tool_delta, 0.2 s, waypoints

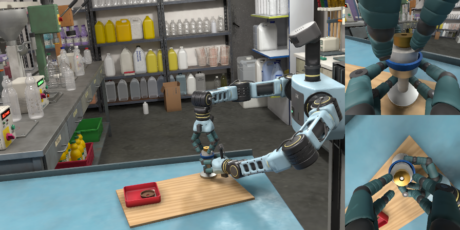R 87 628 1657, 0 100 0, 88 0 -48, 36, tips 19 -26 131, 19 26 131, -19 25 131, -19 -24 131. L 96 697 1669, -52 18 84, 85 0 53, 45, tips 19 32 130, 19 -29 131, -19 -15 131, -19 19 130. Base. Camera 771, -2 27 96, 100 8 0

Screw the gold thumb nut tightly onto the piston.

R504510500500500427499t500499500i500500500m500501500r500499500 L500500500500500500485t500475493i500539482m500534479r500465481 B500500500
